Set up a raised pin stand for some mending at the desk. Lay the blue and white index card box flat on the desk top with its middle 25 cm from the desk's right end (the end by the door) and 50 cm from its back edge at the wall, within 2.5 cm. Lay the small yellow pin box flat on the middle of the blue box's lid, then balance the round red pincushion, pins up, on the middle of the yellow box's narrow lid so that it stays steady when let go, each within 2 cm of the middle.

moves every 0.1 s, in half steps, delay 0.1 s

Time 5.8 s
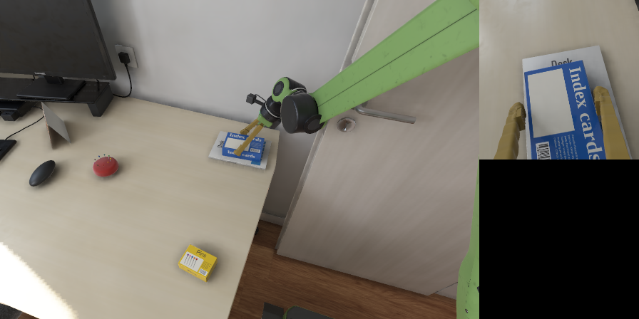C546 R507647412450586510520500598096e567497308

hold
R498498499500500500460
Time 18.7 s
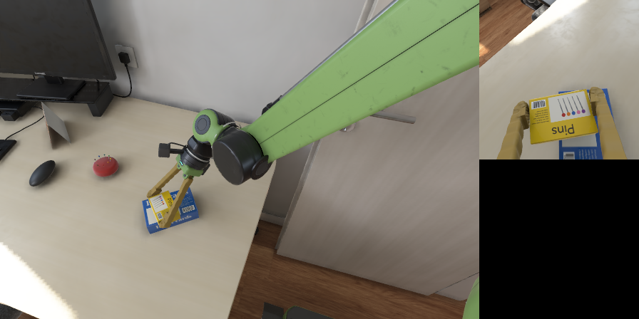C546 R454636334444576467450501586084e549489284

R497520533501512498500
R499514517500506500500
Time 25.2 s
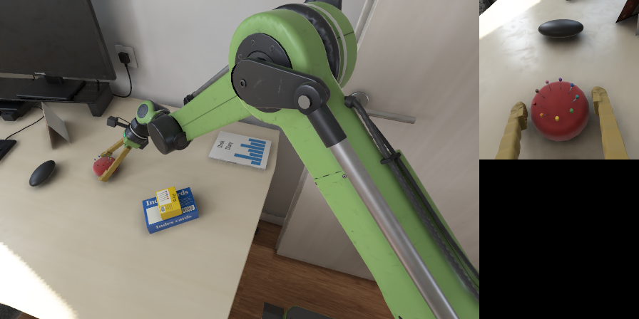C546 R394654383429567476468500595087e516529316

hold
hold
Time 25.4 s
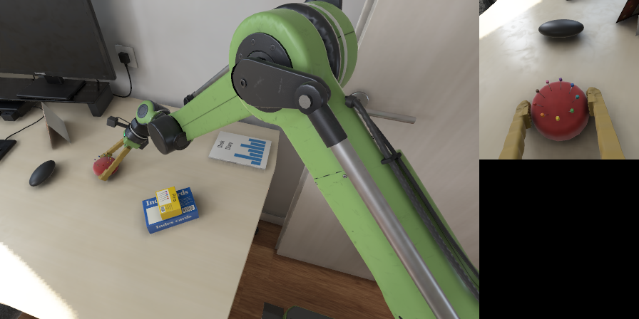C546 R394654383429567476468500595077e516529316

hold
R498494499
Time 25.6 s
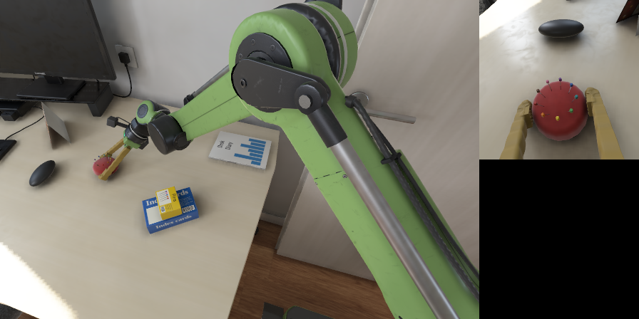C546 R394654383429567476468500595073e516529316

R498480499
R504464495
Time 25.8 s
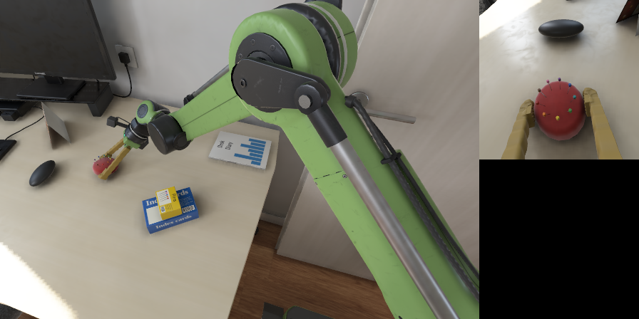C546 R394654383429567476468500595066e516529316

R516444487
R533434478
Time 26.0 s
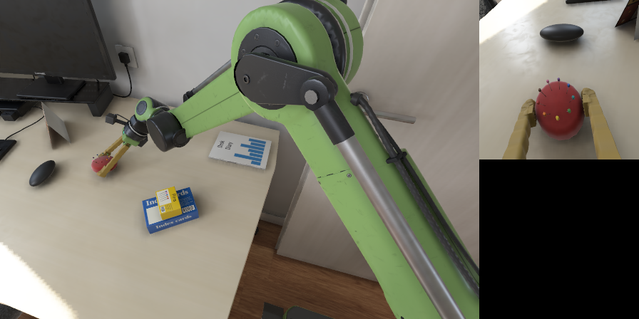C546 R394651383429567476468500595063e517527314

R557442461
R575456447500502500495
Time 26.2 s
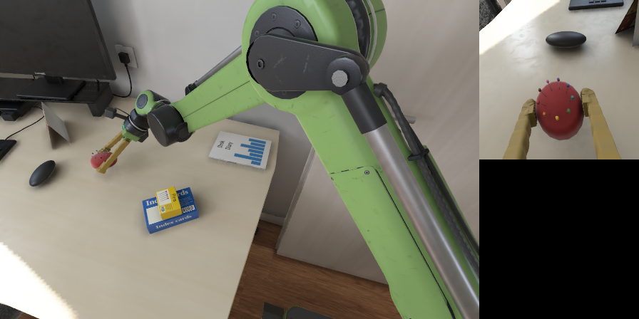C546 R396645381430567476468500595062e520521311

R586464440
R587468439498500499500
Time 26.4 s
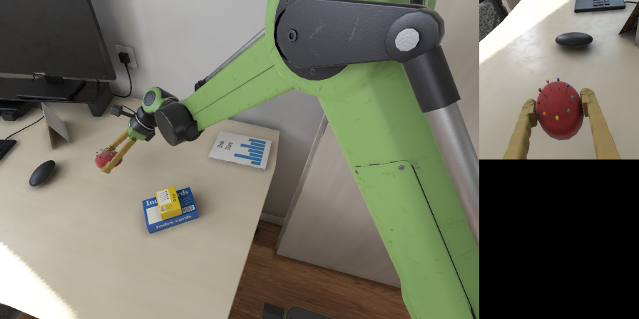C546 R406638375429567477469499595061e526513307

R588474440
R588476440498500499507
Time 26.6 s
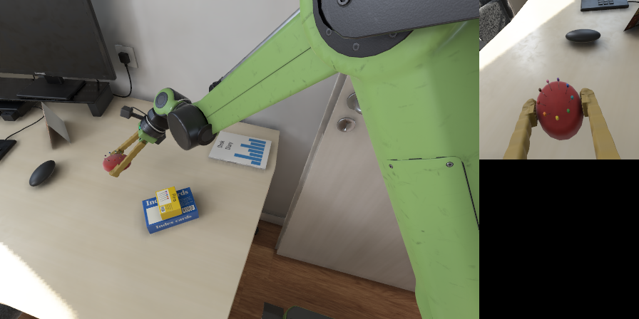C546 R416635369429567478469499595060e532506302

R590480438
R588484437
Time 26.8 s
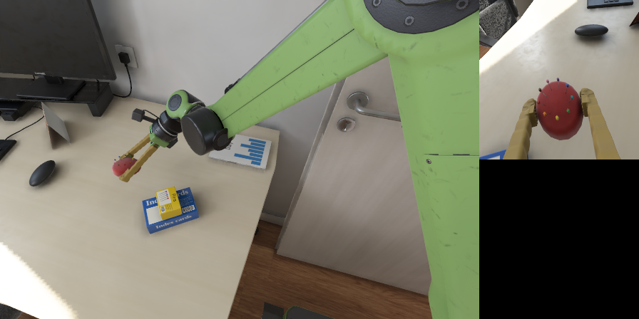C546 R425633363429566478470499595060e538500297

R588490440498500499500
R587494441
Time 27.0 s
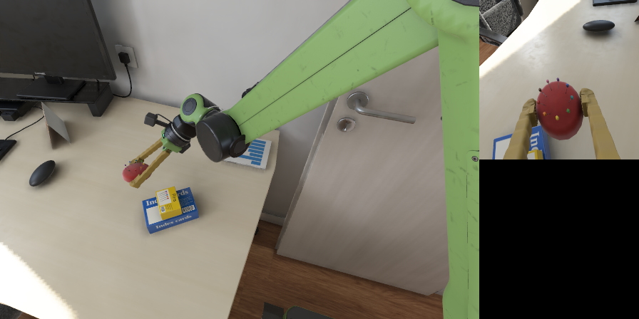C546 R433631358429566478470499595059e543495293

R575504447
R558512459501500498500
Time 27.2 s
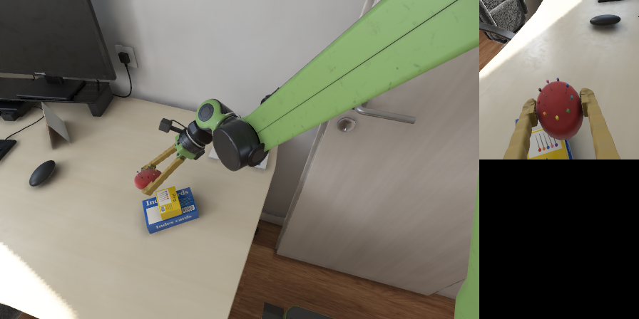C546 R443630352428566478470500596059e549491288

R539518473
R525516481
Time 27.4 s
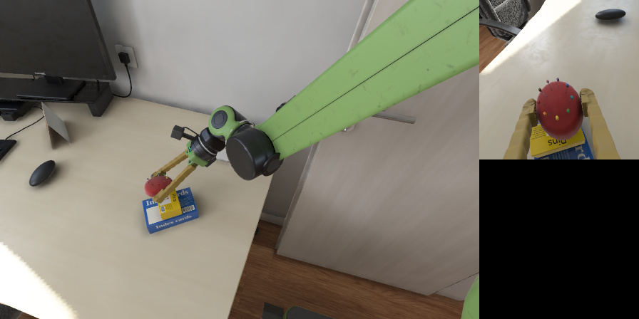C546 R451631347428566478471500596059e552489286

R510510490
hold
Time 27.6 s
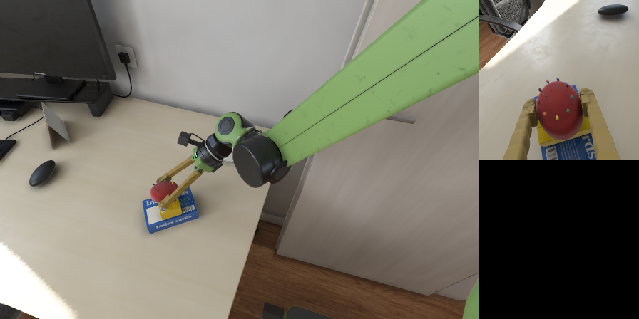C546 R455634344428566479471499596059e552489287

hold
hold
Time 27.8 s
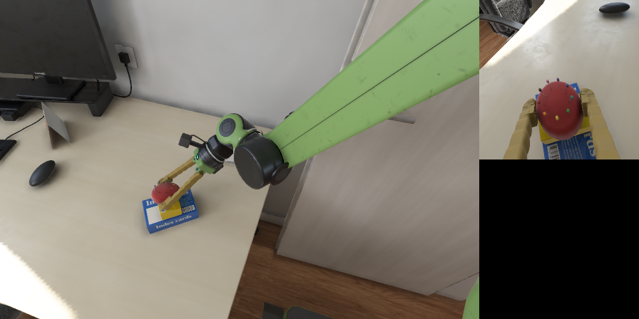C546 R455634344429567478471499596059e552489287

hold
R500504500
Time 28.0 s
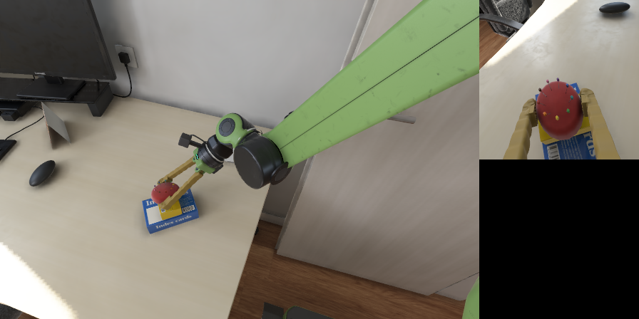C546 R455634344429567478470499596059e552489287

R500508500
R500510500
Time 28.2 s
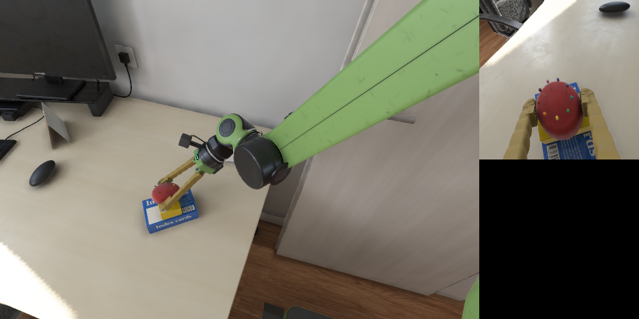C546 R455634344429567478470499596059e552489287

R498510499
R498510499
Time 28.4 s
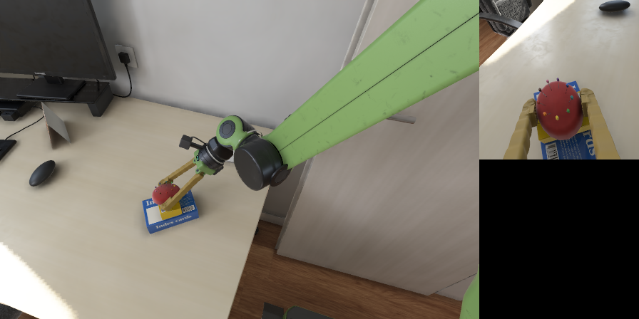C546 R455636344429567478471499596059e551490288

R498508499
R500498497
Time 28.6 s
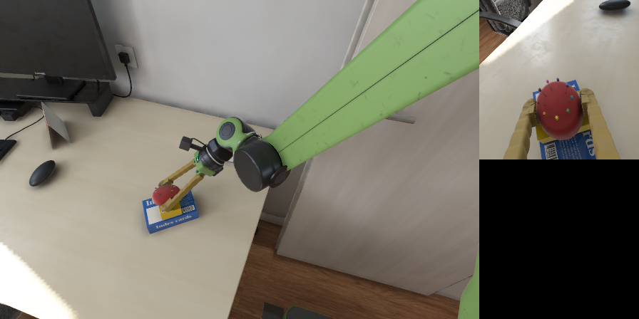C546 R455637344428567478470499596060e551491289

hold
hold
